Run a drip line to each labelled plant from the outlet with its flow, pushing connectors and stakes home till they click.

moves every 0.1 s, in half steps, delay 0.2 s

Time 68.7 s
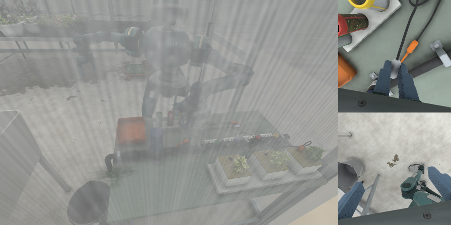C538 R369627513500600500524500597110e395581583 L527630391482598505577517438014e598579431

L517464506524438487500e489476495
L519468506526438490500e495480498
L519472506526440492500
L521474507526440496500
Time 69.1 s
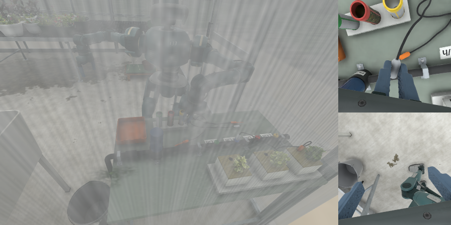C538 R369627513500600500524500597110e395581583 L530621392488598514597515479014e596574430

L521480507525444498500
L515488505516464498500
L505496502506486501500
L499500502500498500500
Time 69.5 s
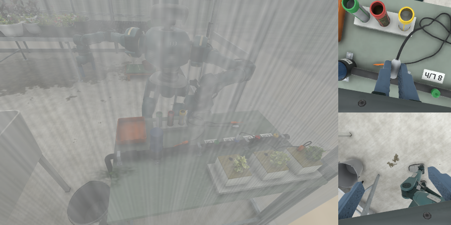C538 R369627513500600500524500597110e395581583 L534617393483596524598513518014e597572431

hold
hold
hold
L508494501510476502500
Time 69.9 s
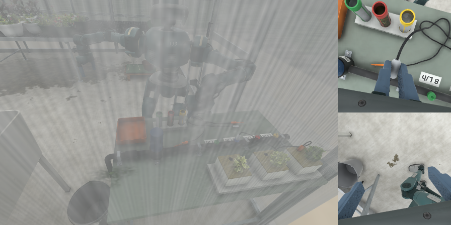C538 R369627513500600500524500597110e395581583 L535616393482595526596512525014e598572431

L518488504522450505500
L524488504525438509500
L524490504524438511500
L523492502523438513500e543504535
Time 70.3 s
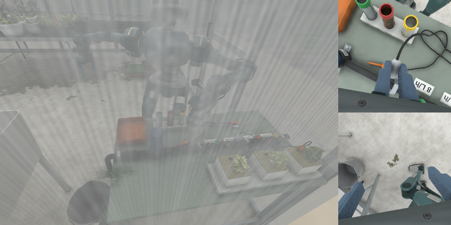C538 R368627513500600500524500597110e395581583 L536615394476593529590511541014e600573433

L522496501521440516500
L521498498520440520500
L521498496517440521500
L522500495514438522500
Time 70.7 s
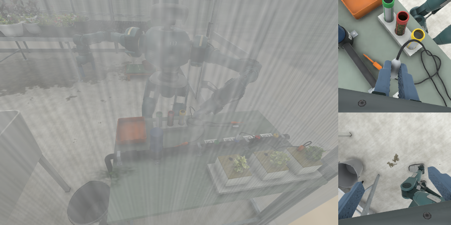C538 R368627513500600500524500597110e395581583 L541614394454585528562508578014e610574440

L525502494512438523500
L526504492508438526500
L524504491506440527500
L525506489502440525500
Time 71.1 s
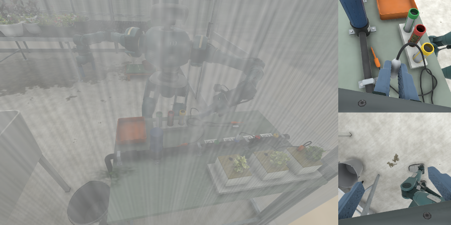C538 R369627513500600500524500597110e395581583 L546614393430571507516505599014e621577452

L527506488499440526500
L530508487495438526500
L533510486493438525500
L533512486489438524500
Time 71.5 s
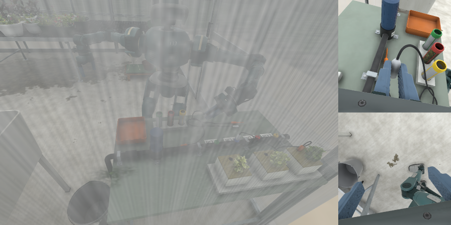C538 R369627513500600500524500597110e395581583 L552615391422557475471503596014e629577468

L533514484486438522500
L536516483482438520500
L538518484480440520500
L540520483479438517500
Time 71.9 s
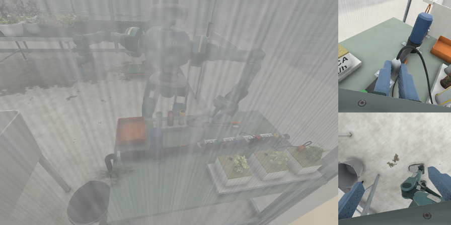C538 R369627513500600500524500597110e395581583 L558617389433540438432501574014e634573482

L540522483476438515500
L540530485478440510500
L535532485477446507500
L527540484485464504500
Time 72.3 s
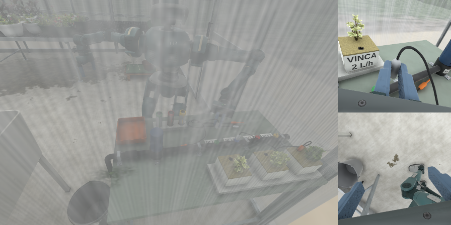C538 R369627513500600500524500597110e395581583 L566622386463522410407500538014e634574483

L517544481493482501500
L508530486
L502512495498498499500
hold
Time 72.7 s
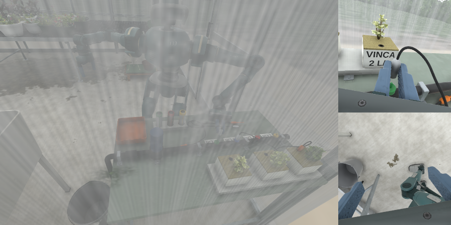C538 R369627513500600500524500597110e395581583 L571630382484513402401500516014e631580472

hold
hold
hold
hold
